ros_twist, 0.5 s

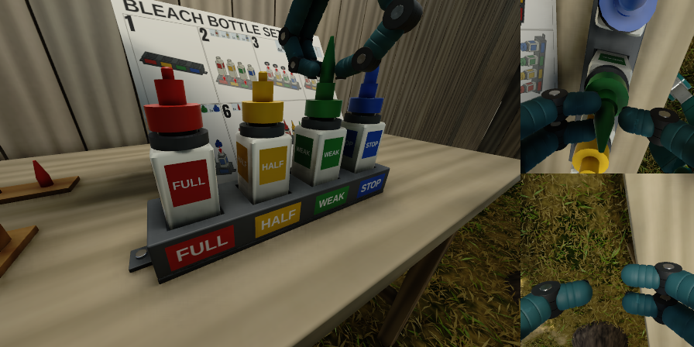R 359 -319 174, 1 1 -100, 94 34 1, 20, tips 0 -19 129, 12 18 131, -12 18 131. L 413 -73 155, 2 3 -100, -79 -61 -3, 12, tips 0 16 129, 12 -12 130, -12 -13 130. Base. Head 0 25. Camera 189 0 147, 91 0 -42, 0 -100 0

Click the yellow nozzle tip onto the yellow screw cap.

right_twist: {linear: {x: 0.000, y: 0.000, z: 0.000}, angular: {x: 0.00, y: 0.00, z: 0.00}}
right_gripper: {position: 0.020}
right_thumb: {thumb_x: 0.000, thumb_y: 0.000, thumb_z: 0.000}
right_index: {index_x: 0.000, index_y: 0.000, index_z: 0.000}
right_middle: {middle_x: 0.000, middle_y: 0.000, middle_z: 0.000}
left_twist: {linear: {x: -0.019, y: 0.080, z: 0.061}, angular: {x: 0.00, y: 0.00, z: 0.00}}
left_gripper: {position: 0.024}
left_thumb: {thumb_x: 0.000, thumb_y: -0.001, thumb_z: 0.002}
left_index: {index_x: 0.000, index_y: -0.002, index_z: 0.002}
left_middle: {middle_x: 0.000, middle_y: -0.003, middle_z: 0.002}
cmd_vel: {linear: {x: 0.000, y: 0.000}, angular: {z: 0.000}}
head: {pan: 0.00, tilt: 0.00}
